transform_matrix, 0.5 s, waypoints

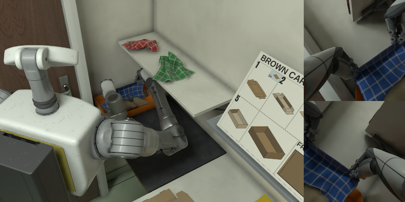R 788 20 137, 39 56 -73, 43 60 68, 0, tips 17 43 136, 26 56 136, 6 54 135, -11 52 132. L 647 137 137, 49 44 -75, -56 -50 -66, 0, tips 17 -43 135, 25 -55 136, 6 -52 136, -11 -51 131. Base. Camera -462 -522 1108, 72 27 -64, 34 -94 -1
right matrix: -0.818 0.425 0.387 0.788 0.575 0.599 0.557 0.020 0.005 0.678 -0.735 0.137; gripper: 0.000; thumb: 0.017 0.043 0.136; index: 0.026 0.056 0.136; middle: 0.006 0.054 0.135; ring: -0.011 0.052 0.132
left matrix: 0.672 -0.558 0.487 0.647 -0.740 -0.505 0.444 0.137 -0.002 -0.659 -0.752 0.137; gripper: 0.000; thumb: 0.017 -0.043 0.135; index: 0.025 -0.055 0.136; middle: 0.006 -0.052 0.136; ring: -0.011 -0.051 0.131
base: 0.000 0.000 0.000

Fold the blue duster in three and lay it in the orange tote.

right matrix: -0.820 0.446 0.358 0.800 0.572 0.644 0.507 0.035 -0.005 0.621 -0.784 0.120; thumb: 0.020 0.063 0.129; index: 0.022 0.043 0.132; middle: 0.007 0.050 0.133
left matrix: 0.672 -0.588 0.450 0.659 -0.740 -0.529 0.415 0.152 -0.006 -0.612 -0.791 0.120; thumb: 0.019 -0.061 0.128; index: 0.023 -0.044 0.132; middle: 0.006 -0.047 0.133; ring: -0.011 -0.052 0.131
